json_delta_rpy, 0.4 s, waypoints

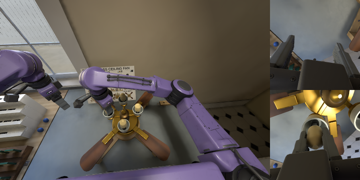R 378 117 259, 0 0 -100, -73 -68 0, 30. L 410 330 311, 0 0 -100, -70 -72 0, 81. Base. Camera 128 -7 676, 66 -6 -75, -9 -100 0

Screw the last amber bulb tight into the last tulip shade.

{"right": {"position": {"x": -0.8, "y": 0.3, "z": -1.1}, "rotation": {"roll": 0.0, "pitch": 0.0, "yaw": -24.5}, "grip": 0.21}, "left": {"position": {"x": 0.1, "y": -0.1, "z": 0.1}}, "base": {"forward": 0.1, "left": 0.0, "turn_left": 0.0}}
